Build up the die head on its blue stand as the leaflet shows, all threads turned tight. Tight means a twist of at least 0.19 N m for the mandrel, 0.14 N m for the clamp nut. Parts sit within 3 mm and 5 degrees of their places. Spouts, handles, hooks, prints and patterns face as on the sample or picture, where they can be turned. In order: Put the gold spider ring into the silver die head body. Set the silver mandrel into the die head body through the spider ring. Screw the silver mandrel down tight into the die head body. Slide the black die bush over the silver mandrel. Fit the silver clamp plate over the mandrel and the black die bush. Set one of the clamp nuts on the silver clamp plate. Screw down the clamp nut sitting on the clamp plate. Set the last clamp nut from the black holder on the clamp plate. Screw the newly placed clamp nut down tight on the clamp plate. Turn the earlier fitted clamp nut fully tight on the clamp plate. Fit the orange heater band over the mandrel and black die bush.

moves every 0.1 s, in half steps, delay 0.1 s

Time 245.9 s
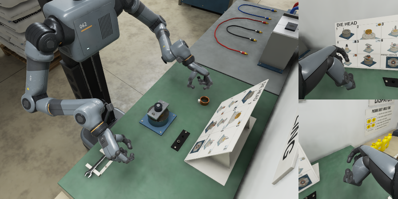C549 R474685343570571507509500400009t517528608i526564609m506544575r487540566e362679406 L550692425497588453403509524022t517482608i526432609m506456575r487460567e506668541

L457544415523528490500t500489499i500504500e527502420
L457542415523528490500t500497499i499505498m500500499r500500499e521500418
L457544415523528492500t500503500i500501500r500500499e516498411
L457546413523528492500t500499500r500500501e512494409
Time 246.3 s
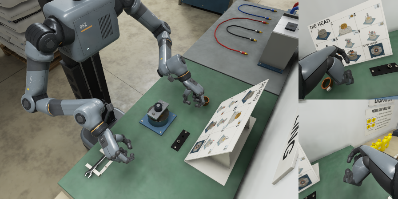C549 R474685343570571507509500400009t517528608i526564609m506544575r487540566e362679406 L540702407495595471411509545012t517475607i525437608m506456575r487460566e511668523

L457544413523526492500r500500501e506492406
L459542417523526492500t500496500e500488405
L460542421521526492500t501495498i500506497m500500499r500500499e494486409
L463536428519524492500t501488496i499513494m500500497r500500497e489484414
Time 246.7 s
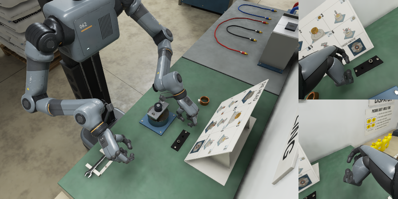C549 R474685342570571507509500400009t517528608i526564609m506544575r487540566e362679406 L532711391496599487421505561010t517472607i526436609m506456574r487460567e511667507

L468530440515520494500t500500501i500499501m500500501r500500499e486486426
L475524453513514495500r500500501e484486440
L484518466508510497500t499506502
L488512477504508496500
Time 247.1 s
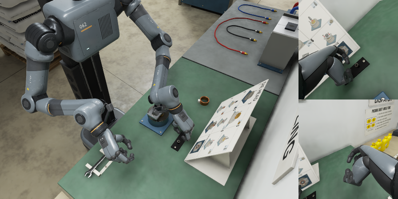C549 R474685342570571507509500400009t517528608i526564609m506544575r487540566e362679406 L526717379499600498430501572007t518470608i525438609m506456575r487460566e509663491

L495506489502504498500i500499500
hold
hold
hold
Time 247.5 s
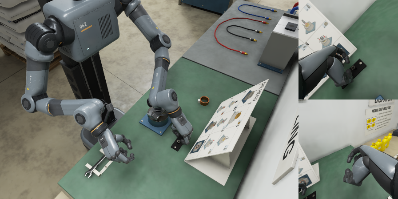C549 R474685342570571507509500400009t517528608i526564609m506544575r487540566e362679406 L525719377500600500432500574009t517472608i525436609m506456575r487460567e507662486

hold
L498502500500504500500
L498504498500508500500
L498504496500510500500
L499504494500512502500
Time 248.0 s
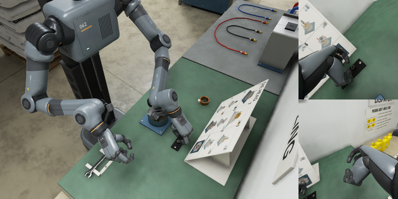C549 R474685342570571507509500400009t517528608i526564609m506544575r487540566e362679406 L525719377500600500435500576009t517472608i525436609m506456575r487460567e507662487

L496508496500510502500
L498514498500506500500
L498518500
L498520500
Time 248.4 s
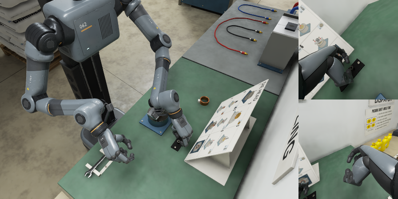C549 R474685342570571507509500400009t517528608i526564609m506544575r487540566e362679406 L524721376500600500440500580009t517472608i525436609m506456575r487460567e507662486

L500520500
L500518500
hold
hold
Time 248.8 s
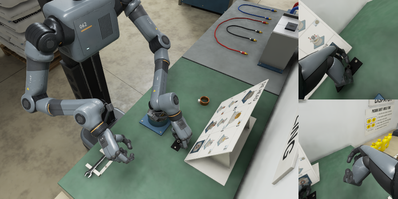C549 R474685342570571507509500400009t517528608i526564609m506544575r487540566e362679406 L524725376500600500440500580009t517472608i525436609m506456575r487460567e506663486

hold
hold
L500498500500502500500
L498498500t500497500i500503500
Lt500495500i499505500
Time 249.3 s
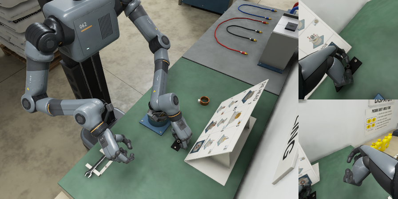C549 R474685342570571507509500400009t517528608i526564609m506544575r487540566e362679406 L524725376500600500440500580009t517472608i525436609m506456575r487460567e506663486

Li499505500
Li499505500
Lt500498500
Lt500501499i500502499m500500499
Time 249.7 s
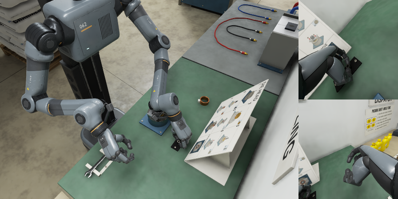C549 R474685343570571507509500400009t517528608i526564609m506544575r487540566e362679406 L524725376500600500440500580002t517468608i525442610m506456575r487460567e506663486

Lt501499498i500503497m500500497r500500497
hold
Lt501496499i500504499m500500497r500500497
L500496500m500500497r500500497
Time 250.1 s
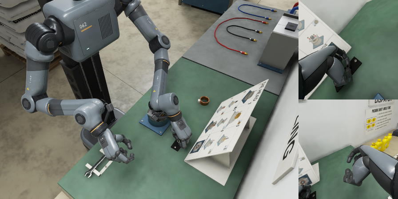C549 R474685342570571507509500400009t517528608i526564609m506544575r487540566e362679406 L524725376500600500440500580002t517468607i525443608m506456572r487460564e506663486

L500492500m500500497r500500497
L500490500m500500497r500500497
L500488502m500500497r500500497
L500484502
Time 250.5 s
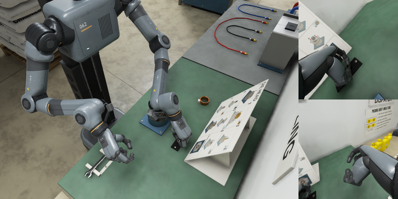C549 R474685343570571507509500400009t517528608i526564609m506544575r487540566e362679406 L524724376500600500440500580002t517468607i525443609m506456569r487460561e506663486

L500482500m500500497r500499498
L502482500
L500484500
L500490500
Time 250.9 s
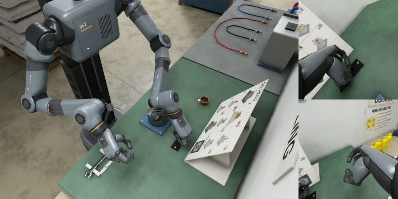C549 R474685343570571507509500400009t517528608i526564609m506544575r487540566e362679406 L524720376500600500441500580002t517468607i525443609m506456565r487459558e507662486

hold
hold
hold
L495492510500496500500
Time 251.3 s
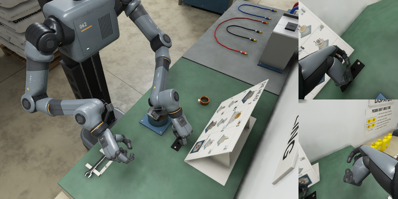C549 R474685342570571507509500400009t517528608i526564609m506544575r487540566e362679406 L524719376500600500441500580002t517468607i525443609m506456565r487459558e508662487

L489482523500490500500
L485470543500484500500e514508538
L482458556500478500500
L474450570500474500500
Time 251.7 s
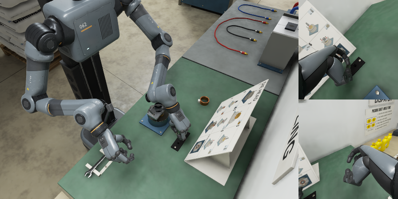C549 R474685342570571507509500400009t517528608i526564609m506544575r487540566e362679406 L522714382500600500434500575002t517468607i525443609m506456565r487459558e509663491

L472442577500470500500
L469438581500468500500
L469438581502468500500e501512542
L471438583502468500500e500510536
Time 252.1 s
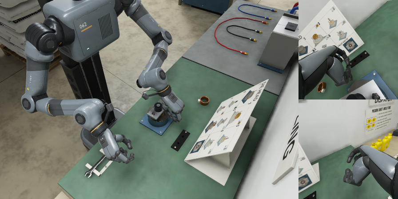C549 R474685343570571507509500400009t517528608i526564609m506544575r487540566e362679406 L516702399500600499419501558002t517468607i525443609m506456565r487459558e510667503

L471440581502468500500e495512532
L472452577502468500500
L474472572502466500500
L480510554502466500500
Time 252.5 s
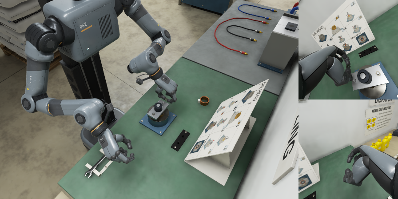C549 R474685343570571507509500400009t517528608i526564609m506544575r487540566e362679406 L510690416500600499407501538002t517468607i525443609m506456565r487459558e509670510

L489542531502468500500
L495558513502474500500
L498558504502482500500
L500546502500488500500e490506501
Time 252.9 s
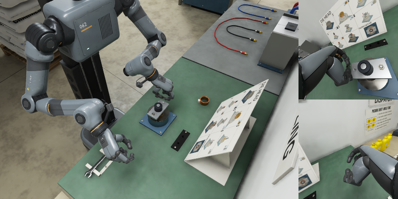C549 R474685342570571507509500400009t517528608i526564609m506544575r487540566e362679406 L508700422500600500401500516002t517468607i525443609m506456565r487459558e502675513

L500530502500492500500
L500514502
L498504500500498500500
hold
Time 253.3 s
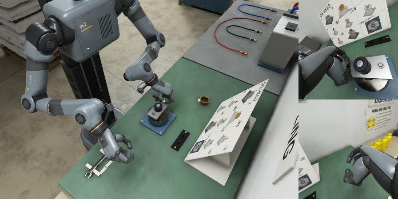C549 R474685343570571507509500400009t517528608i526564609m506544575r487540566e362679406 L508704423500600500401500512002t517468607i525443609m506456565r487459558e501676513

hold
L502494498
L502490496
L502496498
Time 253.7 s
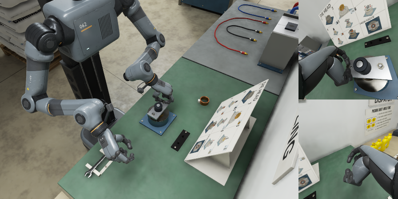C549 R474685343570571507509500400009t517528608i526564609m506544575r487540566e362679406 L508703422500600500401500512002t517468607i525443609m506456565r487459558e501676512

L502504500
L502508500
L500506500
L500504500
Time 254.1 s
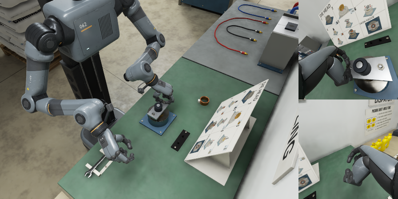C549 R474685343570571507509500400009t517528608i526564609m506544575r487540566e362679406 L509704422500600500401500511001t517468607i525443609m506456565r487459558e501676512

hold
hold
L498498500
L496496500
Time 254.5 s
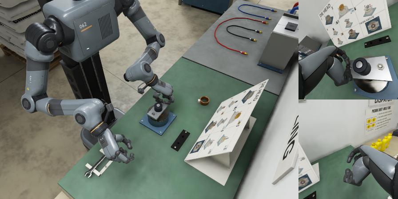C549 R474685343570571507509500400009t517528608i526564609m506544575r487540566e362679406 L509705422500600500401500511001t517467607i525443609m506456565r487459558e501676512

L496498498
L496502498
L498506500
L500506500
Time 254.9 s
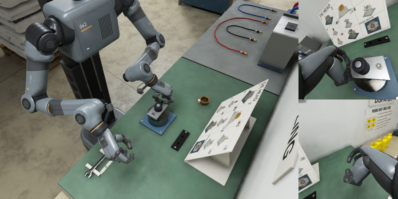C549 R474685342570571507509500400009t517528608i526564609m506544575r487540566e362679406 L508705422500600500401500511001t517468607i525443609m506456565r487459558e501676512

L500504500
hold
hold
hold
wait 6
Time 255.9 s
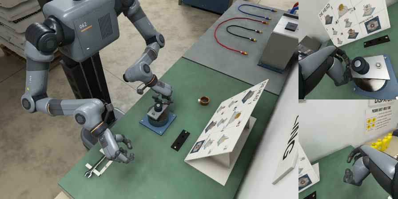C549 R474685343570571507509500400009t517528608i526564609m506544575r487540566e362679406 L508705422500600500401500511001t517468607i525444609m506456565r487459558e501676512

hold
hold
hold
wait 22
L502502498502532500500
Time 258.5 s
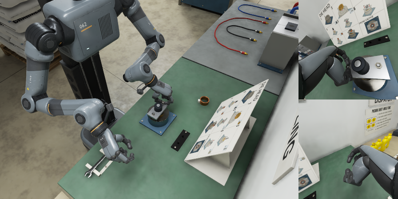C549 R474685343570571507509500400009t517528608i526564609m506544575r487540566e362679406 L508705422500600500401500511001t517468607i525444609m506456565r487459558e501676512

L502504498502562500500t501493497i500507495m500500501r500499501e545470553
L504502498500574500500t502486494i499513491
L504502498500576500500t503482492i499516489m500499500r500499500
L504502498500576502500t504481491i499516489m500499499r500500499
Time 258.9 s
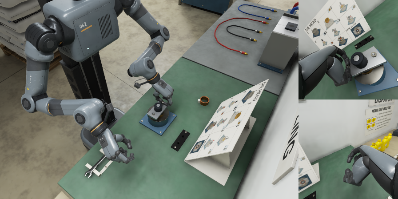C549 R474685343570571507509500400009t517528608i526564609m506544575r487540566e362679406 L508705421501600500419500558000t516467606i525445607m506456566r487458559e510669523

L504502498500574502500m500499498r500500498
L504502498500574502500t505482492
L506500499500570500500t504487495i499512493
L506500499500544500500t502496499i500504498m500500501r500500501
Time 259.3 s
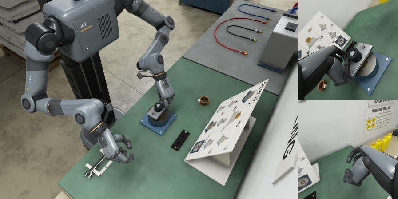C549 R473685343570571507509500400009t517528608i526564609m506544575r487540566e362679406 L508705421500600500455500589000t514466606i525445607m506455564r487458557e516662531

R502500500 L506500501t500501500i500499500
Lt500501500
Lt500502499i500499499
Lt500502500i500499500
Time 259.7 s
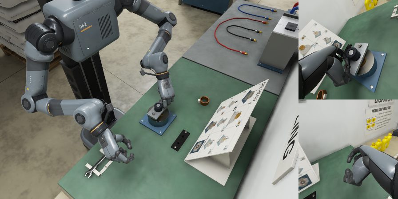C549 R474685343570571507509500400009t517528608i526564609m506544575r487540566e362679406 L508705420501600500467500594003t515468606i525443608m506455565r487458558e518657533

Lt500503500i500498500
R498500500 Lt500502500i500498500e504494498
Lt500501500
Lt500499500
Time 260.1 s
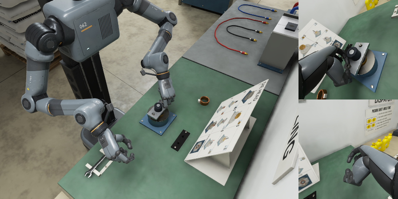C549 R474685343570571507509500400009t517528608i526564609m506544575r487540566e362679406 L508705421501600500467500594006t515470606i525441608m506455565r487458558e519656533

Li500498500m500501502r500501501
Lt501499500m500501504r500501504
Lt502500501i500498501m500501505r500501505
Lm500500505r500501505
Li500499501m500500504r500501504
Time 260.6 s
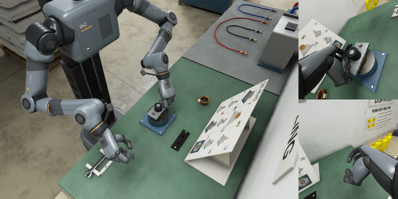C549 R474685343570571507509500400009t517528608i526564609m506544575r487540566e362679406 L508705421500600500467500594005t516469607i525439608m506456570r487459562e519656533

L498502500500482500500i500499501
L498500500500444500500t501501501r500500501
L496498500500412500500i500499501
L496498502498400498500e450566436
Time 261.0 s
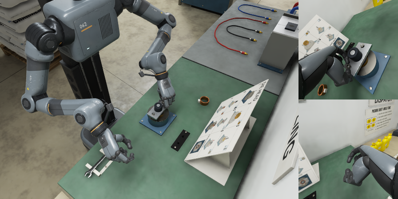C549 R474685343570571507509500400009t517528608i526564609m506544575r487540566e362679406 L508705421500600500443500582006t517470607i525438609m506456573r487460565e513665528

L496496502498398498500i500499500
L498496500500398498500
L496498502500408498500t500494500i499505500m500500502r500500501e444538418
L496496502500432498500t501494498i500505498
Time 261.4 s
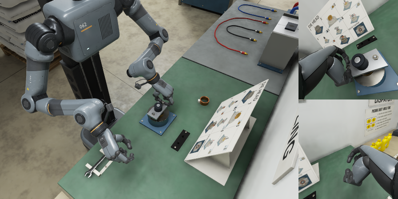C549 R473685343570571507509500400009t517528608i526564609m506544575r487540566e362679406 L508705421499600500405500530008t517471608i525437609m506456573r487460565e504674516

L496494498498450498500t502487494i499511494m500500499r500500498e399550451
L498496498500456498500t503481489i499515489m500500497r500500497e343566449
L498502504502458498500t504479488i499516489r500500497e343544447
R500500500 L497502506504498498500t505478488i499518488m500500497r500500497e416520491
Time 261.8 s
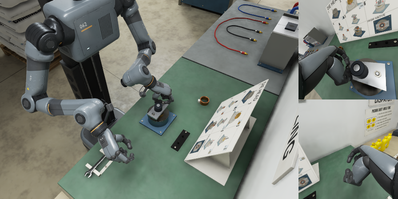C549 R473685343570571507509500400009t517528608i526564609m506544575r487540566e362679406 L507704421500600499401499484001t516466607i525442607m506456572r487460564e476685502

L499502508502556500500t505480489i498517489m500500497r500500497
R503498506 L503504508502590500500t506483491i499515491m500500497r500500497
L505504509502600500500t506486493i499512493m500500497r500500497
L505504507502602500500t506489495i499509495m500500497
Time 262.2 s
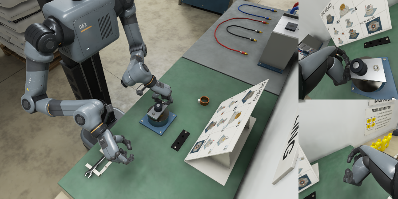C549 R473685342570571507509500400009t517528608i526564609m506544575r487540566e362679406 L507704421500600500401500516000t514465607i525443608m506456569r487460560e477687510

L508506505502600502500t505492496i500507496r500499498e565476583
L508506505502600502500t502496498i500503498m500500499r500499500e573464574
L508506503502598502500t498500500i500501500m500500502r500500501
L508504503500542500500i500499500
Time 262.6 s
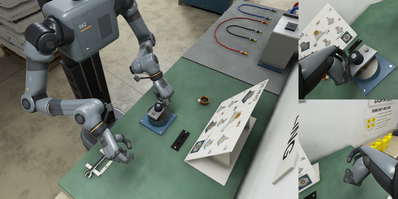C549 R473685343570571507509500400009t517528608i526564609m506544575r487540566e362679406 L507704421500600500439500579000t517466607i525442608m506456566r487459558e490682527

R500500498 L506504503500464500500t498501500i500499500
L498502502500414500500t499502500i500498499
L494498501498400498500t500503500
L494496501498400496500t500503500i500498500e440524423
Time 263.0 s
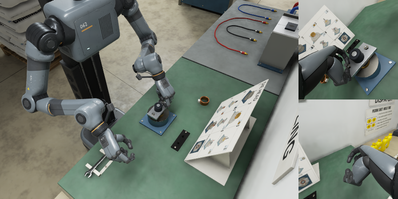C549 R474685343570571507510500400009t517528608i526564609m506544575r487540566e362679406 L508705421499600500425499566004t514468607i525439608m506456568r487459559e484685522

L498496502500398496500t504498500i500498501m500500506r500501505
L500498500500398498500t504495499i500502500r500500507
L498498500498400498500t504487495i499509496m500500503r500500504
L496498500500458498500t504481491i499516491m500500497r500499499e482496460
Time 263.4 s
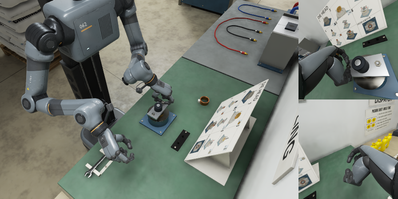C549 R474685343570571507509500400009t517528608i526564609m506544575r487540566e362679406 L508705422499600500400499497002t517466607i525439608m506456573r487460564e472687504

L500498498502538498500t505479488i499518488r500500497
L504498498502586500500t504482490m500500497r500500497
L506498501500600502500t505484492i499515491m500500497r500500497e559494587
L504498498500602502500m500500497
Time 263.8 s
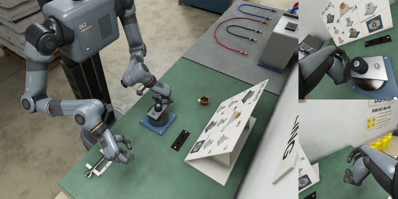C549 R474685343570571507509500400009t517528608i526564609m506544575r487540566e362679406 L507705422500600501403500524000t515462606i525442607m506456569r487460562e480686515

L504498496500602502500t505487493i499512493r500500498
L505500494500602502500t502494497i499506497m500500501r500500499
L505500494500600502500t500500499i500500499r500500501
L502500496500544500500t500501500i500499500e536478524
